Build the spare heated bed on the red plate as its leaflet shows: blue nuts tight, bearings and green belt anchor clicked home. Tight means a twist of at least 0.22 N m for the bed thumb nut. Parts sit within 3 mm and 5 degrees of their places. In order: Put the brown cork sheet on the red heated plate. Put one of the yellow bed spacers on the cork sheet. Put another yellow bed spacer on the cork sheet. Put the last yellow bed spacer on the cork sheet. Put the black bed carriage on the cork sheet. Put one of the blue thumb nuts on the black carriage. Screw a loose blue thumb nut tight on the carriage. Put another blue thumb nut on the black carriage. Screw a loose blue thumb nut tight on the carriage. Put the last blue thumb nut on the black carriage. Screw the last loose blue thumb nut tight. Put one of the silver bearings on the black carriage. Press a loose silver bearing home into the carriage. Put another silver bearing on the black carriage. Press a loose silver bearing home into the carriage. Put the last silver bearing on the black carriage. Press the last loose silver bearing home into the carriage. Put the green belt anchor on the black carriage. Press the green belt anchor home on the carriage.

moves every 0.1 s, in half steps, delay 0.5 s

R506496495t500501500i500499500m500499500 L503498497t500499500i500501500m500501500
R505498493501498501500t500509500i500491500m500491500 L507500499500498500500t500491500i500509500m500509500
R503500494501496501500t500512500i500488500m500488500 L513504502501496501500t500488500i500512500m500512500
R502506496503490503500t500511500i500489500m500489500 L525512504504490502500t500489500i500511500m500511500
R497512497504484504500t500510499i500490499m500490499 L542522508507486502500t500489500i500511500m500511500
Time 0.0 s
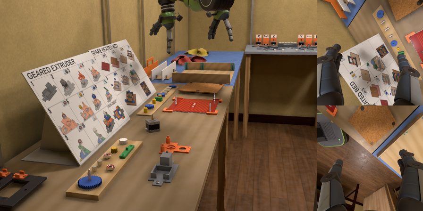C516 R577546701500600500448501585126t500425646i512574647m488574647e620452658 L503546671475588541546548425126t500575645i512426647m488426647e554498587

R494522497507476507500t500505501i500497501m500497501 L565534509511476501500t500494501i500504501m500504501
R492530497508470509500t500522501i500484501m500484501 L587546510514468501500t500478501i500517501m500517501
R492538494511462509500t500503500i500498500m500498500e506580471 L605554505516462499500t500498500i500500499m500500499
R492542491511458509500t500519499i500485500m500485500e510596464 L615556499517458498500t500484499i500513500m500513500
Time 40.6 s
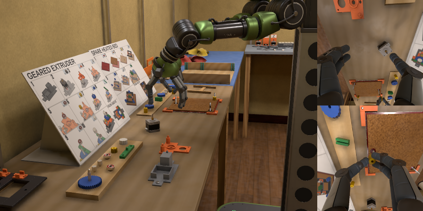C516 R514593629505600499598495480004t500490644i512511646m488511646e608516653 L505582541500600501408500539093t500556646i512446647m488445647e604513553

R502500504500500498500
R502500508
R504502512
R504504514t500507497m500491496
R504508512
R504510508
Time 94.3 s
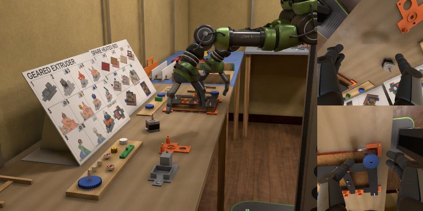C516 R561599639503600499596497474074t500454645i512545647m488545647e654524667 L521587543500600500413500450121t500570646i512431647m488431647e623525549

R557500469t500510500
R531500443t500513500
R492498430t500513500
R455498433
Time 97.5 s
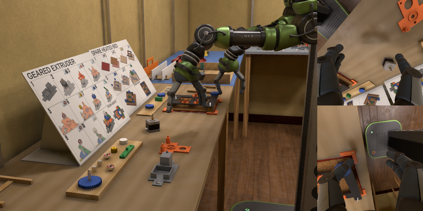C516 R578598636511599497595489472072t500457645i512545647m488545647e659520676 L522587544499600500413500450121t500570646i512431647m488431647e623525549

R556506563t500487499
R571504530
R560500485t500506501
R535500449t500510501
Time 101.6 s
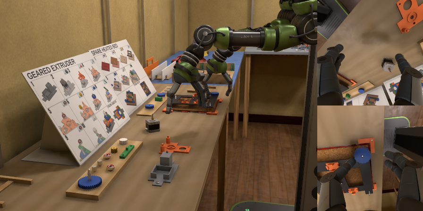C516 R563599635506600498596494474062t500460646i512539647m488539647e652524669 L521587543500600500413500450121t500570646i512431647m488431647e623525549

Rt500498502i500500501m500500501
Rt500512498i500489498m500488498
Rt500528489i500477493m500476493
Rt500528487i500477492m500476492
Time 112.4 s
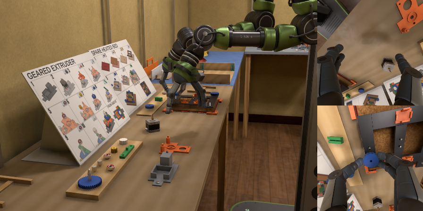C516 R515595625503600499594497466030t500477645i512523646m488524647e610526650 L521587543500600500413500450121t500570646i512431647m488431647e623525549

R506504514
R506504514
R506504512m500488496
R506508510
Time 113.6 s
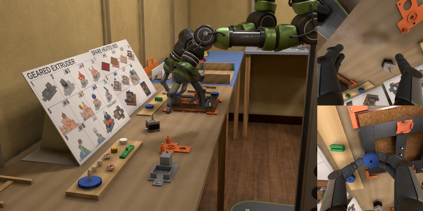C516 R516597630503600499594497467030t500477645i512523646m488523646e612527651 L522587543500600500413500450121t500570646i512431647m488431647e623525549

hold
Rt500511497i500492499m500489497
R502500502t500508498i500494499m500491498
R500502504
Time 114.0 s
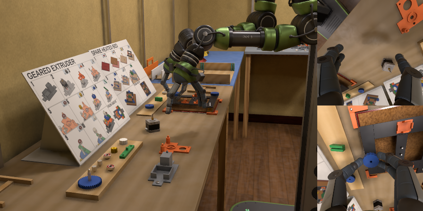C516 R516596630503600499594497467029t500477645i512523646m488524646e612527651 L521587543500600500413500450121t500570646i512431647m488431647e623525549

hold
R498502500m500491498
R500502498
R500504496
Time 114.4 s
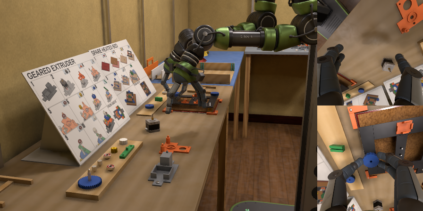C516 R516597630503600499594497467030t500477645i512523646m488524646e612527651 L521587543500600500413500450121t500570646i512431647m488431647e623525549

R502502496t500510497i500492498m500489497
R504502496t500509497i500493498m500490497
R506500498t500510497i500492498
R508502500t500511497i500491498m500489497
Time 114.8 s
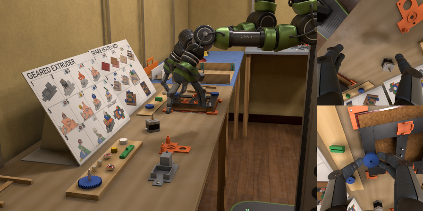C516 R516597630503600499594497467030t500476645i512523646m488524646e612527651 L521587543500600500413500450121t500570646i512431647m488431647e623525549

R506502502t500512497i500490498m500488497
R504502504
R502502506m500489497
R498502504
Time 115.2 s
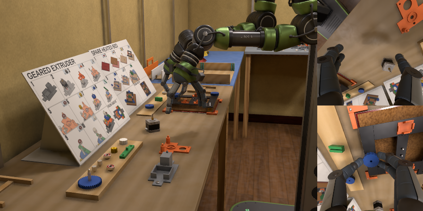C516 R516598630503600499594497467030t500477645i512523646m488524647e612527651 L521587543500600500413500450121t500570646i512431647m488431647e623525549

R498502502
R500504498
hold
R502502498
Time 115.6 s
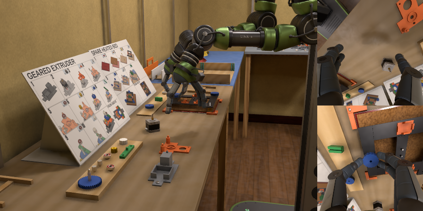C516 R517598630503600499594497467030t500476645i512523647m488523646e613527651 L521587543500600500413500450121t500570646i512431647m488431647e623525549

hold
hold
Rt500508498i500493498m500492498
Rt500502499i500498499m500498499
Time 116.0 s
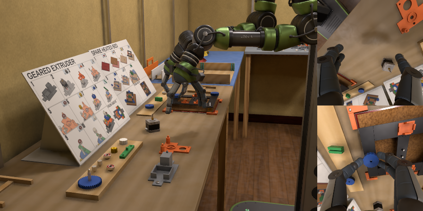C516 R516599630503600499594497467030t500477645i512523647m488524647e612527651 L521587543500600500413500450121t500570646i512431647m488431647e623525549

Rt500499500i500501500m500501500
Rt500498500i500502500m500502500
Rt500497500i500503500m500503500
Rt500496500i500505500m500504500
Rt500487500i500513499m500512500
Rt500480500i500519499m500519500
Rm500516500
Rt500490500
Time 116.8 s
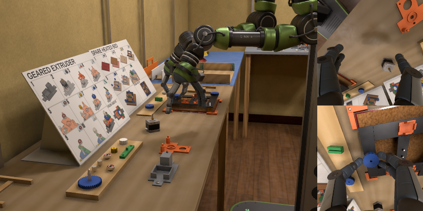C516 R516599630503600499594497467034t500475645i512525647m488526647e612527651 L521587543500600500413500450121t500570646i512431647m488431647e623525549

hold
Ri500501500
R508498498498500498500
R528496491496500490500
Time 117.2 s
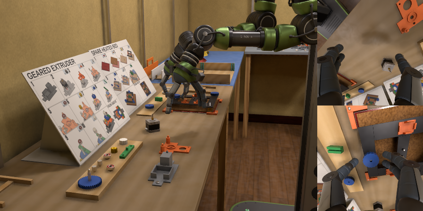C516 R516599630503600499594497467063t500460645i512540647m488539647e612527651 L521587543500600500413500450121t500570646i512431647m488431647e623525549

R552494487494500484500
R566494501
R574496518496500490500
R574498514
R572500494
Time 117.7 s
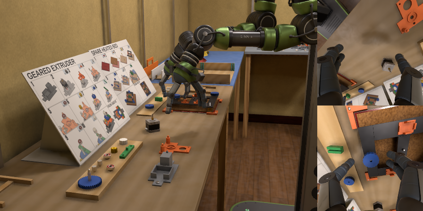C516 R517599630503600499594497467075t500454645i512546646m488545647e612527651 L521587543500600500413500450121t500570646i512431647m488431647e623525549

R553500463t500510501
R525500437t500513501
R482500428t500512501
R447498437t500506500
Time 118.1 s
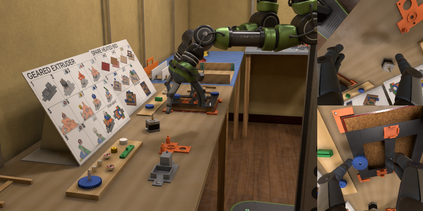C516 R524598630510599496594490467080t500448645i512546646m488545647e617527653 L521587543500600500413500450121t500570646i512431647m488431647e623525549

R431500472t500499500
R434500508t500494500
R459500545t500491501
R490500568t500487501
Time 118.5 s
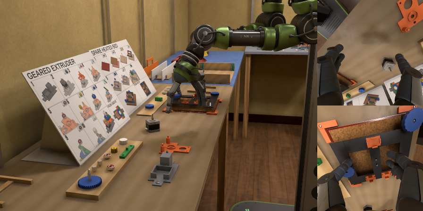C516 R534598629511599496593488465075t500454645i512546646m488545647e624528655 L522587544500600500413500450121t500570646i512431647m488431647e623525549

R530502573t500487500
R564504562t500493499
R574502520t500502500
R564500481t500508501
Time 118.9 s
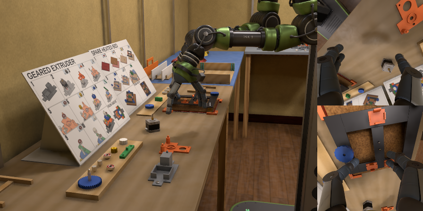C516 R526598620511599496593488467063t500465645i512546646m488545647e615527651 L522588543500600501413500450121t500570646i512431647m488431647e623525549

R535500447t500512501
R499500430t500514501
R459498431t500511501
R433498455
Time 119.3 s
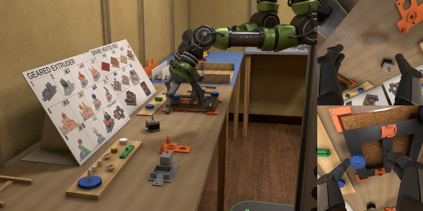C516 R526598630511599495594488468085t500444645i512546646m488545647e618528653 L521588543500600500413500450121t500570646i512431647m488431647e623525549

R432500494t500497500
R445500531t500492500
R477502559t500488500
R510500572t500487500
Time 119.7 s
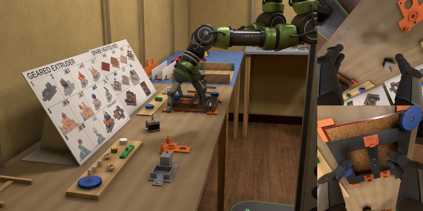C516 R534598627511599496593488465073t500455645i512546646m488546647e623528655 L522587544499600500413500450121t500570646i512431647m488431647e623525549

R550502569t500489500
R573504540
R570502498t500505501
R551502461t500510501
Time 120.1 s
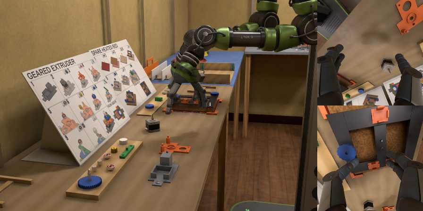C516 R525598621511599496594488467064t500464645i512546646m488546647e614527651 L521588542500600501413500450121t500570646i512431647m488431647e623525549

R515500436t500513501
R478500428t500514501
R443498441t500507500
R429500472
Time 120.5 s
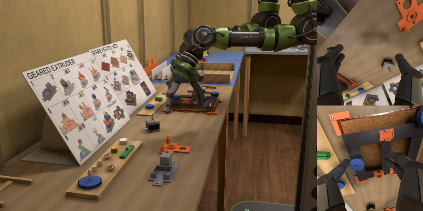C516 R527598631511599495594488467086t500442645i512546646m488546647e620528654 L521587544500600500413500450121t500570646i512431647m488431647e623525549

R438500515t500494500
R459500549t500490501
R496500568t500488501
R534502575t500487500
